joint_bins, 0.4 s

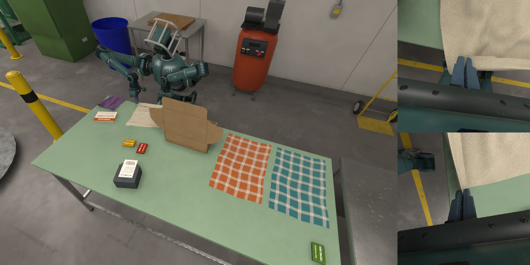R joints 130 40 -122 134 -78 66 161, 335 -139 859, 13 2 -99, 96 23 13, 2. L joints 136 30 -117 140 101 -63 101, 301 98 877, 24 0 -97, 0 -100 0, 2. Torso joints 246. Base. Camera 1314 737 1857, -64 -23 -74, -36 93 2

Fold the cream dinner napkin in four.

130 128 133 122 135 131 122 4 130 132 130 122 134 124 122 3 128 128 128 128
